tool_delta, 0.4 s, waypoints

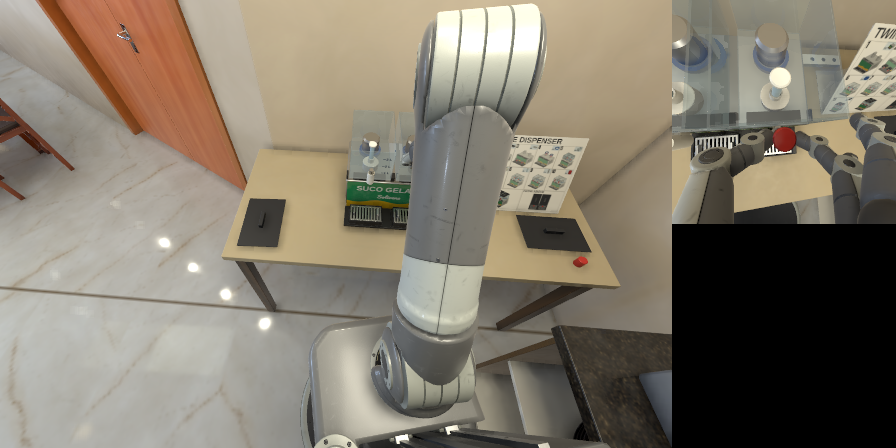R 292 639 670, 21 88 42, 97 -13 -20, 23, tips 0 -24 174, 30 94 176, 0 22 178, -30 96 176. Base. Camera 921, 0 82 57, 100 0 0

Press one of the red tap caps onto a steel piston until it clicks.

R498499503501500500485t500522491i500500500m500462481r500500500 B500500500
